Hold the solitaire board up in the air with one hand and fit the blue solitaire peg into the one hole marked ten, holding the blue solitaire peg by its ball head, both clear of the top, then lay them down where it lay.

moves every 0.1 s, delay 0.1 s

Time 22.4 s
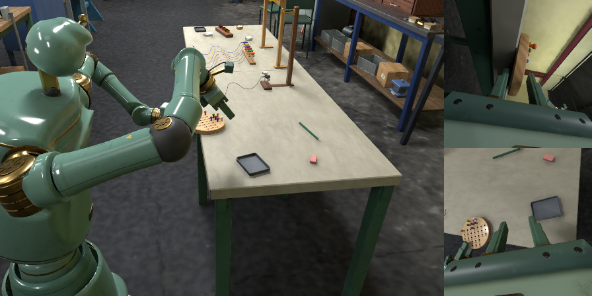C531 R509625507550579535541514410040e477596417 L478665564597500475500400500034e372621602

hold
L486498504500496500500
L474497508503492499515
L479497506521494496500
L492499502541498493525
L500500500550500492500
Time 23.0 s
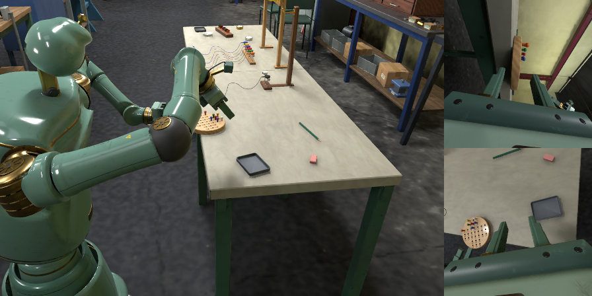C531 R508625507550579535541514410040e477596417 L471664567598500483496402478061e365619600

L501500500551500491513
L500499499551500491500
L499499499551500491513
L499499500551500491500e499500500
L501499499548500493500
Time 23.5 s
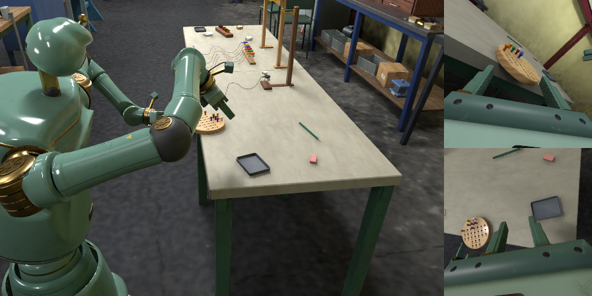C531 R509625507550579535541514410040e477596417 L471664567598500483483473405087e366618600

L510498495532501503500
L518497491513500513500
L522497491504500516500
L522498493503500516503
L523498494502500515500
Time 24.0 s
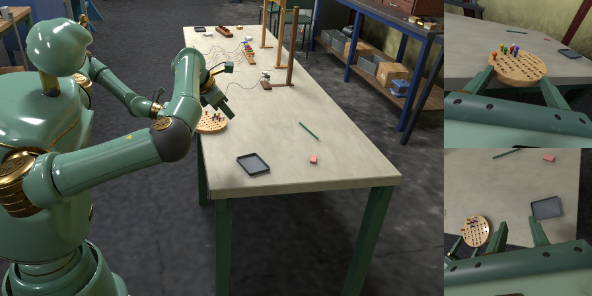C531 R509625507550579535541514410040e477596417 L479663564596521484483500401087e368618601

L523499495502500513500
L524499496502500512500
L524499496502500512500
L524499496502499513500
L526500495502499514500
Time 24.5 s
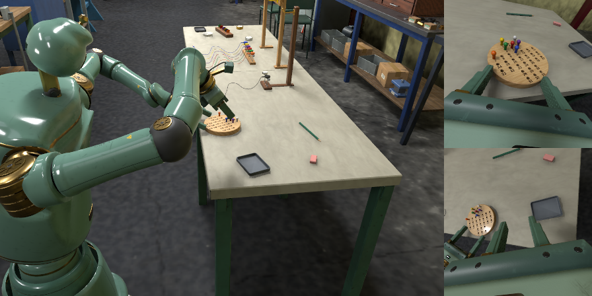C531 R509625507550579535541513410040e477596417 L492664561588544485483500401090e381619603

L531500494502500513500
L535501493501500512500
L537501493501500511497
L538501493501500510500
L539501493502499510500
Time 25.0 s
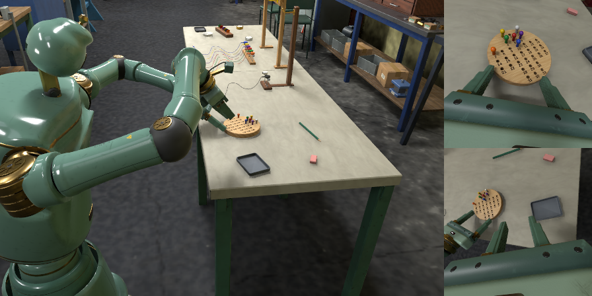C531 R509625507550579535541513410040e477596417 L510664558576564486482500402088e403624601

L539501493502499509500
L538500493501500509500
L535501494501500509500
L527500496502499509503
L515499498502499509500
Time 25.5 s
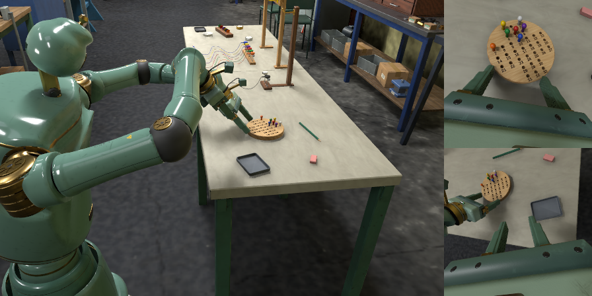C531 R509625507550579535541513410040e477596417 L532665554561578488482500402090e431625589

L498495501
L484489502
L480481503
L482475503
L484470503
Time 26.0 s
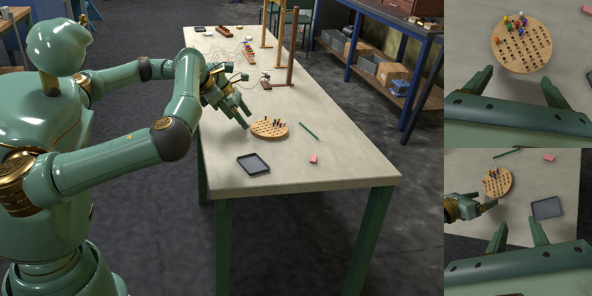C531 R508625507550579535541514410040e477596417 L527659555558581490483500402091e430622590

L487470502
L492482501
hold
hold
hold
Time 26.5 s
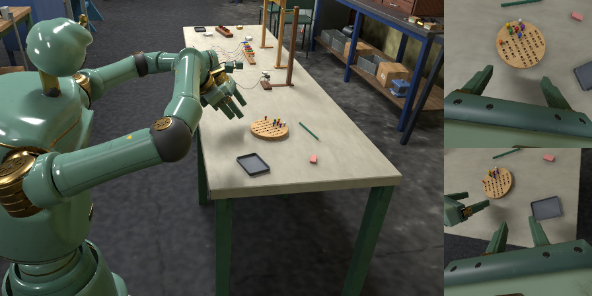C531 R509625507550579535541514410040e477596417 L523650555558581490483500402091e426618592

R499499499
hold
hold
hold
hold
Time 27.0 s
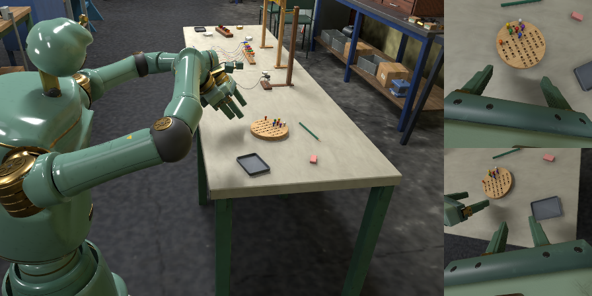C531 R509625507550579535541514410040e477596417 L523650555558581490483500402091e426618592

hold
hold
hold
hold
hold
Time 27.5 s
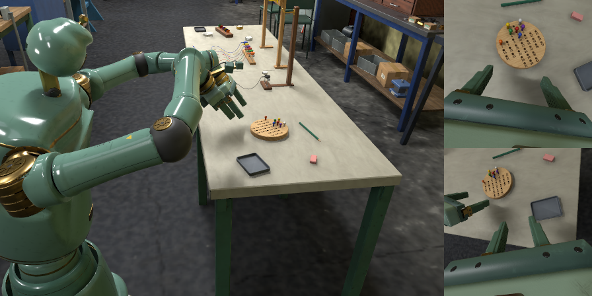C531 R509625507550579535541514410040e477596417 L523650555558581490483500402091e426618592

done
